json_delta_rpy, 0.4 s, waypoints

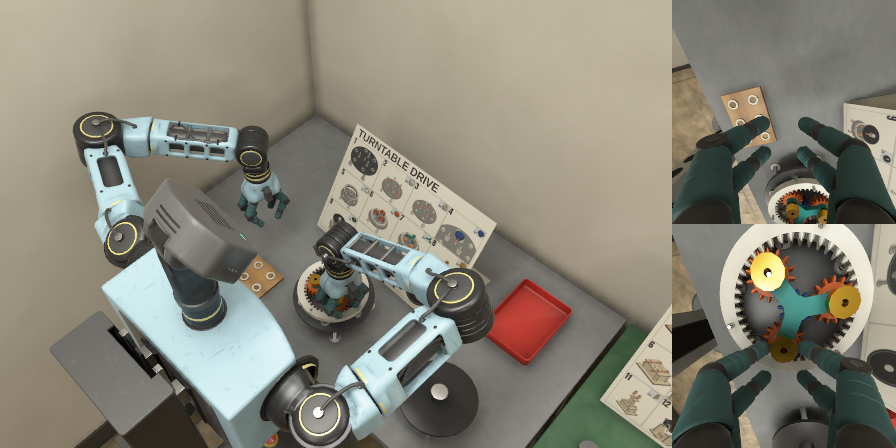R 356 14 108, 0 0 -100, 98 -19 0, 28, tips 18 -22 130, 19 22 131, -19 22 131, -19 -22 131. L 393 299 150, 0 0 -100, 97 -26 0, 29, tips 18 22 131, 19 -23 131, -19 -22 131, -19 22 131. Base. Camera -137 -506 1310, 42 45 -79, 69 -72 -4

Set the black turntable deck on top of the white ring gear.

{"right": {"position": {"x": 17.2, "y": 6.4, "z": 0.1}, "rotation": {"roll": -0.4, "pitch": -0.1, "yaw": 59.8}, "thumb": {"thumb_x": 0.0, "thumb_y": 0.8, "thumb_z": 0.0}, "index": {"index_x": 0.0, "index_y": -0.7, "index_z": -0.1}, "middle": {"middle_x": 0.0, "middle_y": -0.4, "middle_z": 0.2}, "ring": {"ring_x": 0.0, "ring_y": 0.4, "ring_z": 0.1}}, "left": {"position": {"x": 0.0, "y": 0.2, "z": -0.2}, "thumb": {"thumb_x": 0.0, "thumb_y": 0.1, "thumb_z": 0.0}, "index": {"index_x": 0.0, "index_y": -0.1, "index_z": -0.1}, "middle": {"middle_x": 0.0, "middle_y": 0.7, "middle_z": -0.1}, "ring": {"ring_x": 0.0, "ring_y": -0.7, "ring_z": -0.3}}, "base": {"forward": 0.0, "left": 0.1, "turn_left": 0.0}}
